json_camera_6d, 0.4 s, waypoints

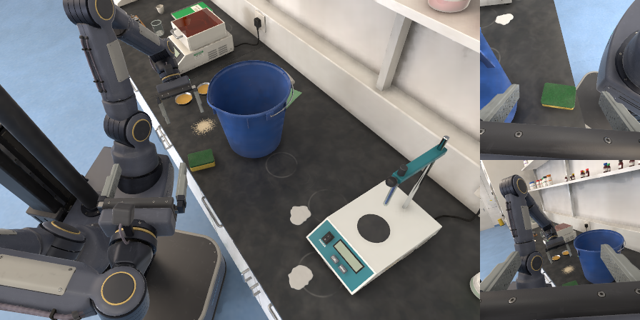R -165 21 585, -2 -75 66, 100 -2 1, 110. L -190 -155 1101, 33 94 13, -94 33 -4, 110. Camera 962, -11 -60 -79
{"right": {"position": [-0.165, 0.021, 0.585], "rotation": [-0.006, -0.661, -0.750, 1.000, -0.019, 0.009], "gripper": 0.110}, "left": {"position": [-0.190, -0.155, 1.101], "rotation": [0.084, 0.106, -0.991, -0.942, 0.334, -0.044], "gripper": 0.110}}

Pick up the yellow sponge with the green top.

{"right": {"position": [-0.164, 0.020, 0.585], "rotation": [-0.006, -0.661, -0.750, 1.000, -0.019, 0.009], "gripper": 0.110}, "left": {"position": [-0.161, -0.071, 1.181], "rotation": [0.092, 0.173, -0.981, -0.969, 0.241, -0.049], "gripper": 0.110}}
